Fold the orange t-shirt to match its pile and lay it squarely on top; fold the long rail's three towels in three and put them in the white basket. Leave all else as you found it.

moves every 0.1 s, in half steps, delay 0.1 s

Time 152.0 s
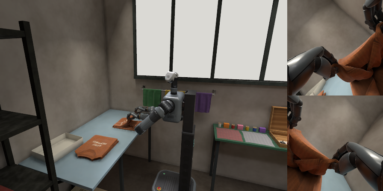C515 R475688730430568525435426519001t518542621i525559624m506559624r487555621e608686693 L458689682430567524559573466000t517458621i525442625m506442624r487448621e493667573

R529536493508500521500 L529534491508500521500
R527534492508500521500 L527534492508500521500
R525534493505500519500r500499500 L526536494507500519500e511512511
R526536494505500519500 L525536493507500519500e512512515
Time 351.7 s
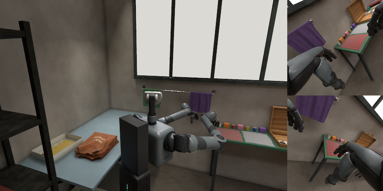C515 R665675602503598522574483565080t517499624i528595625m506595625r483595621e625650488 L633677638517598506426517435080t516502624i528405625m506405624r483405621e526667597

hold
L495502493505500496500 B500500500
L491502486509502490500
L484502480512502487500
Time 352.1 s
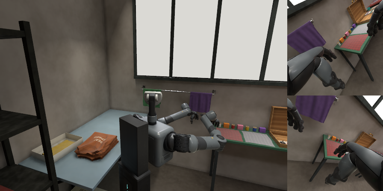C515 R665675602503598522574483565080t517499624i528595625m506595625r483595621e625650488 L633677638519598507426519435080t516502624i528405625m506405624r483405621e525668597

L479504474517502483500
L478506470520502479500
L476508466519504478500
L476508466521504477500
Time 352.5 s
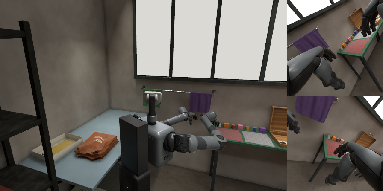C515 R665675602503598522574483565080t517499624i528595625m506595625r483595621e625650488 L629677633531593519429536440080t516502624i528405625m506405624r483405621e515678596

L476508466521502477500
L476508466521502477500
L476508464521504477500
L476508464521504477500
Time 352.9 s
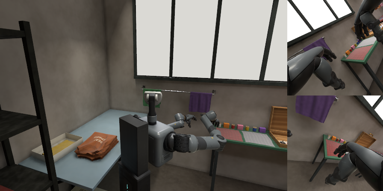C515 R665675602503598522574483565080t517499624i528595625m506595625r483595621e625650488 L624678626548582532436558449080t516502624i528405625m506405624r483405621e504689591

L478510466521504477500
L479510467520504475500
L479510467520504475500e461538449
L477510468523502476500e464536441
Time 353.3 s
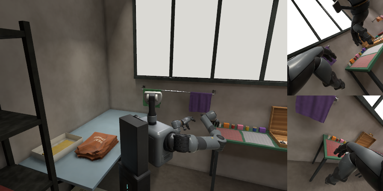C515 R665675602503598522574483565080t517499624i528595625m506595625r483595621e625650488 L619679618562565543447576461080t516502624i528405625m506405624r483405621e494699582

L476508466523502476500e471538430
L477510468521504477500e474532431
L479514467521504477500e466514468
L482516469521504477500e457490527
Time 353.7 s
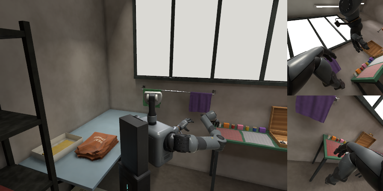C515 R665675602503598522574483565080t517499624i528595625m506595625r483595621e625650488 L614680611573545551462589476080t516502624i528405625m506405624r483405621e487706568

L480516471521504477500e456474560
L479512472521504477500
L478510470521504477500
L480508469523504476500
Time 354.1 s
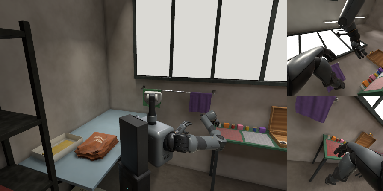C515 R665675602503598522574483565080t517499624i528595625m506595625r483595621e625650488 L610682604580523555478597492080t516502624i528405625m506405624r483405621e478703576

L480508471523504476500
L480510471521504477500
L480510471521504477500
L480508471522504474500
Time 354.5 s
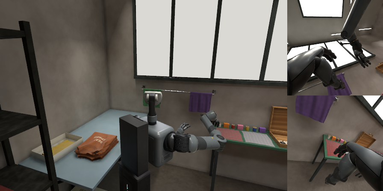C515 R665675602503598522574483565080t517499624i528595625m506595625r483595621e625650488 L605683597584499554496600509080t516502624i528405625m506405624r483405621e476700582

L480508471522504474500
L480508471521502477500
L481508473521502477500
L483508472522504479500
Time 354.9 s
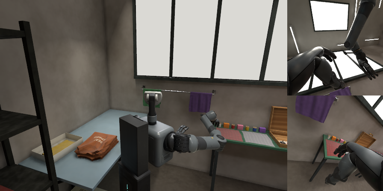C515 R665675602503598522574483565080t517499624i528595625m506595625r483595621e625650488 L600684590583475550514596525080t516502624i528405625m506405624r483405621e479699583

L484506476518502480500
L489506483513502484500e522496507
L492504486511502489500e517494511
L495500493506500493500e509496507
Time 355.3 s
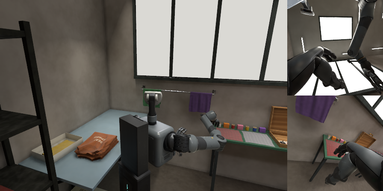C515 R665675602503598522574483565080t517499624i528595625m506595625r483595621e625650488 L597685584579456544529589537080t516502624i528405625m506405624r483405621e484699584

hold
hold
hold
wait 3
L501498502
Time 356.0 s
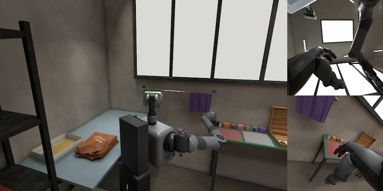C515 R665675602503598522574483565080t517499624i528595625m506595625r483595621e625650488 L596685583577453543531587539080t516502624i528405625m506405624r483405621e485698585

hold
L500500500
hold
R498500501
R493502505502496499500
R488504509506492500500
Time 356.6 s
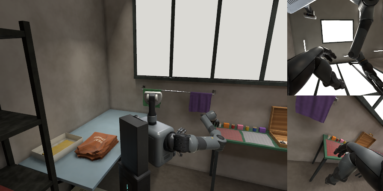C515 R665675602503598522574483565080t517499624i528595625m506595625r483595621e625650488 L596685584577453543531587539080t516502624i528405625m506405624r483405621e485698585

R482506513508486499500
R477506517510484498500
R474504521514482497500
R471502524516480496500
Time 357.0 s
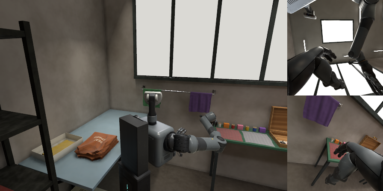C515 R661676605502596528567479571080t517499624i528595625m506595625r483595621e625652487 L596685584577453543531587539080t516502624i528405625m506405624r483405621e485698585

R471502524516480498500
R471502524516480498500
R471500524518482495500
R470498522519482495500
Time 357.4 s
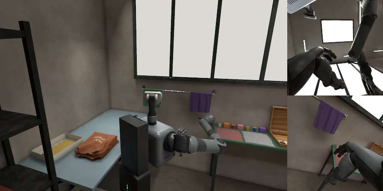C515 R655677611499592539555468577080t517499624i528595625m506595625r483595621e625656486 L596685584577453543531587539080t516502624i528405625m506405624r483405621e485698585

R471496520519482495500
R475492518519484495500
R476492516521486494500
R478488515523486493500
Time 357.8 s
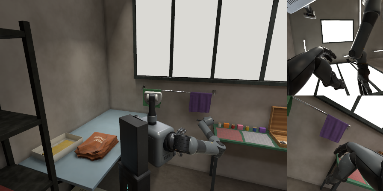C515 R649676616497586551543455578080t517499624i528595625m506595625r483595621e624660485 L596685584577453543531587539080t516502624i528405625m506405624r483405621e485698585

R479488512523488493500
R480488510521490494500
R483486506523490493500
R486484503523492493500
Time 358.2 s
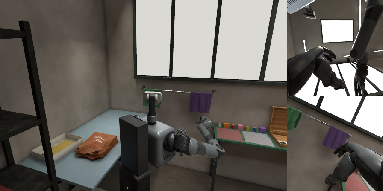C515 R644673619496576565533440573080t517499624i528595625m506595625r483595621e622665484 L596685584577453543531587539080t516502624i528405625m506405624r483405621e485698585

R487484501522494491500
R489482500524496491500
R493482498525496493500
R496480495524498491500
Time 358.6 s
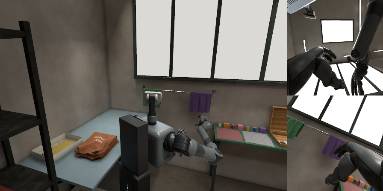C515 R641668620497564577525426562080t517499624i528595625m506595625r483595621e618673483 L596685584577453543531587539080t516502624i528405625m506405624r483405621e485698585

R497480493524500491500
R498480490524502491500
R501478487524502491500
R504480483524504491500
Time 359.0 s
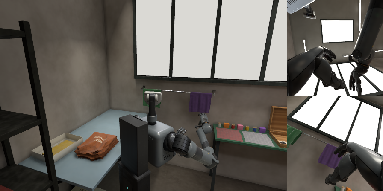C515 R641663619501548587519414547080t517499624i528595625m506595625r483595621e612681483 L596685584577453543531587539080t516502624i528405625m506405624r483405621e485698585

R503492480524504491500
R500506478524506489500
R497516475524506489500
R496524472522508490500
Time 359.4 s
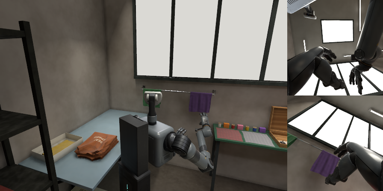C515 R641661615507532595513406530080t517499624i528595625m506595625r483595621e604689482 L596685584577453543531587539080t516502624i528405625m506405624r483405621e485698585

R497522469522508490500
R494520468521508488500
R495522464521510488500
R495520464522512490500
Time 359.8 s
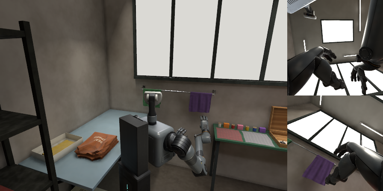C515 R641665608515515598505401514080t517499624i528595625m506595625r483595621e595697481 L596685584577453543531587539080t516502624i528405625m506405624r483405621e485698585

R494520462522512490500
R495518459520512490500
R494520457521514492500
R494518455521514492500
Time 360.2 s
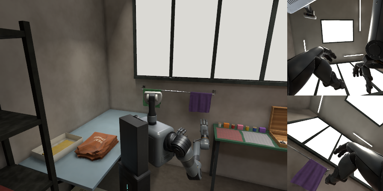C515 R640669599525497597497400498080t517499624i528595625m506595625r483595621e586703478 L596685584577453543531587539080t516502624i528405625m506405624r483405621e485698585

R493520453519514493500
R493520453519516493500e476512481
R492520452519516493500e488508475
R493520449517516494500e495506470
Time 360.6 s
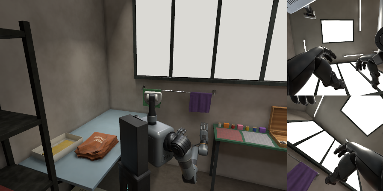C515 R639673588536481592491402484080t517499624i528595625m506595625r483595621e578706475 L596685584577453543531587539080t516502624i528405625m506405624r483405621e485698585

R493520447517518494500e498506467
R491520448517520494500e500506468
R490520446517520494500e500504468
R489520444517520494500e503502469
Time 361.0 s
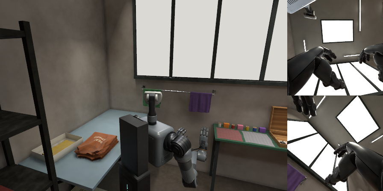C515 R637677576547468582483405473080t517499624i528595625m506595625r483595621e577708468 L596685583577453543531587539080t516502624i528405625m506405624r483405621e485698585

R489522444516520496500e497502471
R489520444516518496500
R487518449514518497500
R487518456512516498500e484504487
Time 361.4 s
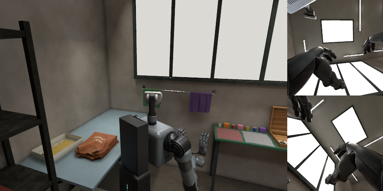C515 R635681563557457570475410465080t517499624i528595625m506595625r483595621e576708461 L596685584577453543531587539080t516502624i528405625m506405624r483405621e485698585

R491512465510512498500e495502487
R494508474507510497500e502500489
R497504486e504498494
hold
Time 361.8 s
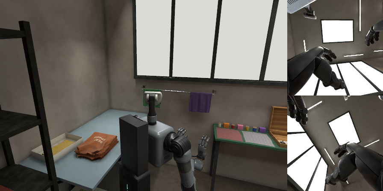C515 R633684555563451560469413461080t517499624i528595625m506595625r483595621e573709458 L596685583577453543531587539080t516502624i528405625m506405624r483405621e485698585

R500500500
hold
B501500501
B507500511
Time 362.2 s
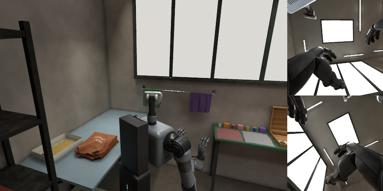C515 R633684554563450560469414461080t517499624i528595625m506595625r483595621e574709458 L596685584577453543531587539080t516502624i528405625m506405624r483405621e485698585

B519500529
R502502506 L502502506 B529501545
B532501549
R500502506 B527501541
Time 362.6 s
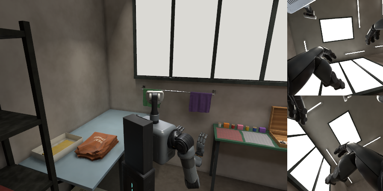C515 R633684573557450566473413458080t517499624i528595625m506595625r483595621e581709468 L593685598573453550527587542080t516502624i528405625m506405624r483405621e483698588

B516501524
B507500507
R498496490 B508500499
B516500500
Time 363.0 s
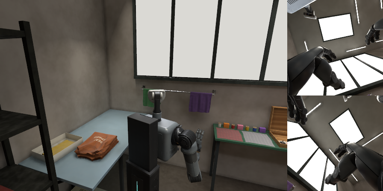C515 R632684585552450569475414456080t517499624i528595625m506595625r483595621e589709481 L591684608570453554525586544080t516502624i528405625m506405624r483405621e481698592

B526500504
L505506507 B535500507
B544501510
B550501511
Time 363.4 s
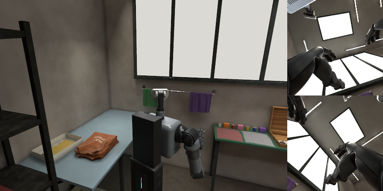C515 R640684599551450570476414456080t517499624i528595625m506595625r483595621e599709494 L598685622568453556524587544080t516502624i528405625m506405624r483405621e489698603

B555501510
B560501510
B565501512
L501500502 B567501513
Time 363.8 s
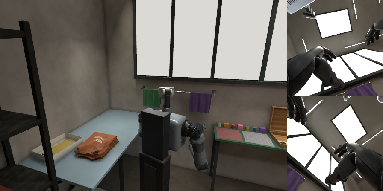C515 R651684621549450572478414455080t517499624i528595625m506595625r483595621e611709511 L609685642567453558522587545080t516502624i528405625m506405624r483405621e498698617

B567501513
B568501513
B567501512
B563501512
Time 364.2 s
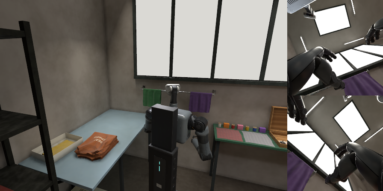C515 R665684650546450574479414454080t517499624i528595625m506595625r483595621e629709539 L622685670564453561520587546080t516502624i528405625m506405624r483405621e512698640

B560501512
B555501510
B550501509
B542500507
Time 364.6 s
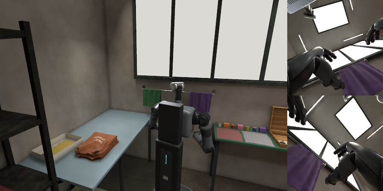C515 R675685676543450575481413453080t517499624i528595625m506595625r483595621e644709564 L631685694562453563519587546080t516502624i528405625m506405624r483405621e523698661

B535500505
B527500505
B517500505
B508500502
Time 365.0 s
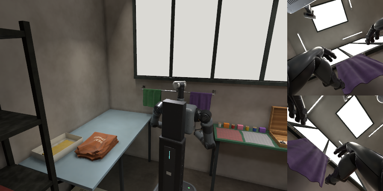C515 R681685690542450576482413453080t517499624i528595625m506595625r483595621e653709579 L637685707561453564518587546080t516502624i528405625m506405624r483405621e530698674

hold
hold
hold
hold
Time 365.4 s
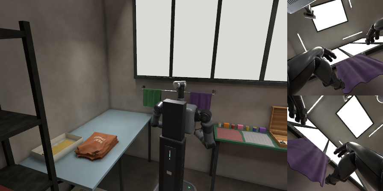C515 R681684691542450576482414453080t517499624i528595625m506595625r483595621e654709581 L637685708561453564518587547080t516502624i528405625m506405624r483405621e531698675

hold
hold
R505498507 L505498507
R512498515 L512498515
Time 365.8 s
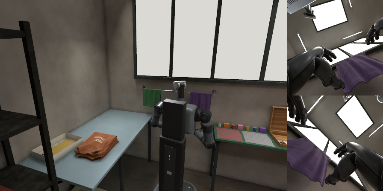C515 R681684691542450576482414453080t517499624i528595625m506595625r483595621e654709581 L637685708561453564518587547080t516502624i528405625m506405624r483405621e531698675

R517498521 L519498523
R521498526500498500500 L523498527500498500500
R523496532 L525496531502498499500
R524496536 L526494535502498499500
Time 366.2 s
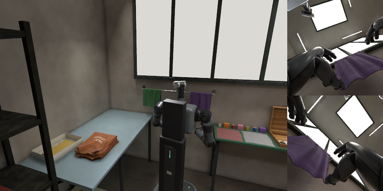C515 R685684696541450576482414453080t517499624i528595625m506595625r483595621e656708586 L642684713560453564518586547080t516502624i528405625m506405624r483405621e536697677

R524496536502498499500 L527494537
R522496536 L525496538500498500500
R519496540 L522494541e533480524
R516494541e519480544 L518492540
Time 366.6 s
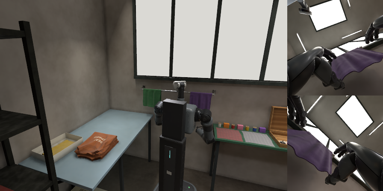C515 R691683705540448576482415451080t517499624i528595625m506595625r483595621e659705596 L647683722559451564518586548080t516502624i528405625m506405624r483405621e544695680

R515494539e526476539 L513494540
R514494535e517480539 L512494536
R511496528 L511496528
R505496519 L507496519
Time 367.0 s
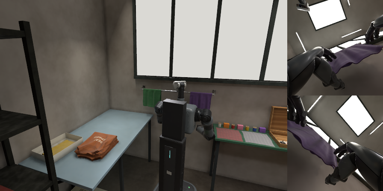C515 R694682713540449576482414451080t517499624i528595625m506595625r483595621e663701606 L651682730559451564518586548080t516502624i528405625m506405624r483405621e550692684

R504496509 L502496510
hold
R500500500
hold
hold
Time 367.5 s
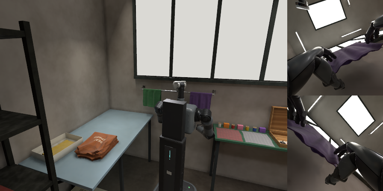C515 R694681715540449576482414451080t517499624i528595625m506595625r483595621e663699609 L651681732559452565517586548080t516502624i528405625m506405624r483405621e552691685

hold
L499502498
hold
hold
hold
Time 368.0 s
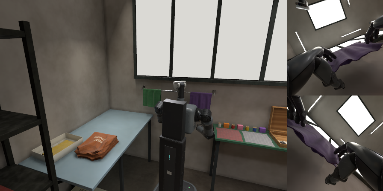C515 R694681715540449576483414452080t517499624i528595625m506595625r483595621e663699609 L651682732559452565517586548080t516502624i528405625m506405624r483405621e552691685

R500492500 L501490502
R501482502 L501482502
R501478502 L501478502
R501480502 L500480500
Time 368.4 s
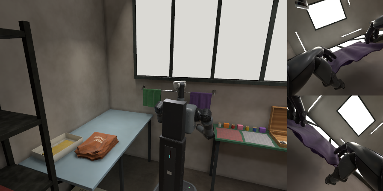C515 R695679715540449576483414452080t517499624i528595625m506595625r483595621e663699608 L651679732559452565517586548080t516502624i528405625m506405624r483405621e551690686

R500488500 L500486500
R500496500
hold
Rt500502500i500498500m500497500r500499500 Lt500497500i500503500m500503500r500502500
Rt500504500i500495500m500495500r500496500 Lt500495500i500505500m500505500r500504500
Rt500504500m500495500 Lm500505500r500505500
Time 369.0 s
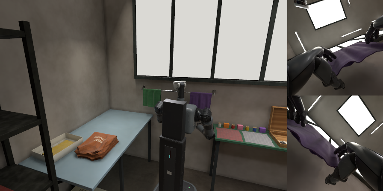C515 R695677715540449576482414452079t517499624i528595625m506594625r483595621e663699607 L651677732559452565517586548079t516501624i528406625m506406624r483406621e550690686

Rt500501500i500499500m500499500r500496500 Lt500496500i500502500m500501500r501507500
Rt500506500i500497500m500498500 Lt501490500i500505500m500503500r501507500
Rt500501500i500499500m500499500 Lt500497500i500502500m500501500r500503500
Rt500505500i500497500m500498500 Lt500501500i500501500r500497500
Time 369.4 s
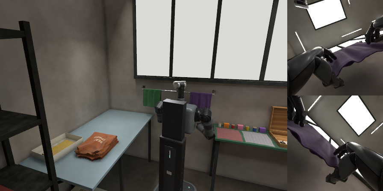C515 R695676715540449576482414452071t517503624i528591625m506590625r484590621e664699607 L651677732559452565517586548068t517495624i527411625m506410624r484413621e550690686

Rt500499500i500499500m500499500 Li500498500
Ri500500499m500501500 Lr500497500
Ri500501500m500501500
Rt500502500i500497500m500497500r500498500 Lt500497500i500503500m500503500r500503500
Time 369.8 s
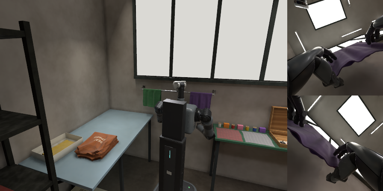C515 R695676715540449576482414452067t517505624i527588624m506589625r484590621e663699607 L651677732559452565517586548068t517495624i527411625m506411625r484411621e550690686

Rt500504500i499495501m500495500r500496500 Lt500495500i500505500m500505500r500505500
Rm500495500
Rt499500500i500499500m500499500r500496500 Lt500496500m500501500r501506500
Rt500504500i500498500m500499500 Lt501488500i500507500m500503500r501506500
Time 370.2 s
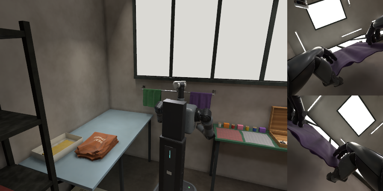C515 R695676715540449576483414452060t517508624i527584625m506585625r484586621e663699607 L651677732559452565517586548059t517491624i527415625m506416625r484416621e550690686

Rt500501500i500499500m500499500 Lt501481498i499511499m500506499
Rt500503500 Lt501484498r500504500
Rt500510499i500494499m500495499 Lt500491499i500507500m500507500r501506500
Rt500501500i500499500m500499500r500497500 Lt500498500i500503500m500505500r501507500
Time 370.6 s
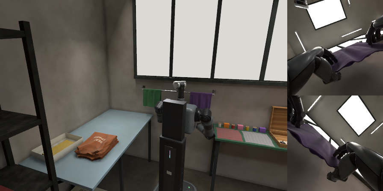C515 R695676715540449576483414452057t517510624i527583625m506584625r484584621e663699607 L651677732559452565517586548034t518474622i526426624m506421624r485421621e550690686

Rt500507500i500495500m500497500r501492500 Lt500503500i500501500m500503500r500504500
Rt500501500i500498500m500496500r500496500 Lt499508501i500497500m500499500r500499500
Rt500506500i500496500m500498500r501494500 Lt499510501i500495500r500496500
Rt500499500i500499500m500498500r500499500 Lt499509501i500495501m500498501r500496500
